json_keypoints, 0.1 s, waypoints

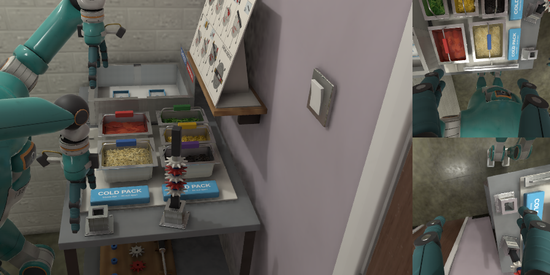R 364 -247 990, 0 0 -100, 0 100 0, 126, tips 0 -75 146, 12 74 147, -12 74 147. L 353 116 1159, 0 0 -100, 0 -100 0, 126, tips 0 75 145, 12 -74 147, -12 -74 147. Base. Camera 571 -1019 1631, 7 86 -51, 100 -5 5
{"right": {"points": [363.7, -246.6, 1109.6, 363.7, -319.6, 989.6, 363.8, -173.5, 989.6], "thumb": [0.0, -74.9, 145.6], "index": [11.5, 73.6, 146.7], "middle": [-11.5, 73.6, 146.7]}, "left": {"points": [353.2, 115.9, 1279.3, 353.0, 42.8, 1159.3, 353.1, 188.9, 1159.2], "thumb": [0.0, 75.1, 145.4], "index": [11.5, -74.1, 146.5], "middle": [-11.5, -74.1, 146.5]}, "base": [0.0, 0.0, 0.000]}

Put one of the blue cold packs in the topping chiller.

{"right": {"points": [363.8, -251.0, 1109.3, 363.9, -324.0, 989.3, 364.0, -177.9, 989.4]}, "left": {"points": [352.7, 105.9, 1299.3, 352.5, 37.7, 1179.3, 352.5, 174.1, 1179.2], "thumb": [0.0, 64.1, 145.4], "index": [11.5, -63.1, 146.5], "middle": [-11.5, -63.1, 146.5]}, "base": [-0.1, -0.1, 0.000]}
